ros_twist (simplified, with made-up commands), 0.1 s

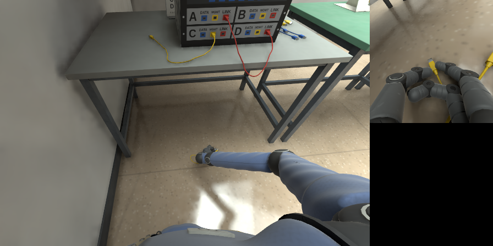R 761 -339 14, 50 -58 -64, -87 -38 -33, 0, tips 0 -9 169, 15 17 176, -15 -25 119. Base. Head -7 49. Camera 131 -14 1164, 64 -8 -76, -13 -99 0

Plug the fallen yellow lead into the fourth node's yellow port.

twist: {linear: {x: 0.000, y: 0.000, z: 0.000}, angular: {x: 0.00, y: 0.00, z: 0.00}}
gripper: {position: 0.000}
thumb: {thumb_x: 0.000, thumb_y: 0.000, thumb_z: 0.000}
index: {index_x: 0.000, index_y: 0.000, index_z: 0.000}
middle: {middle_x: 0.000, middle_y: 0.000, middle_z: 0.000}
cmd_vel: {linear: {x: 0.000, y: 0.000}, angular: {z: 0.00}}
head: {pan: 0.00, tilt: 0.00}
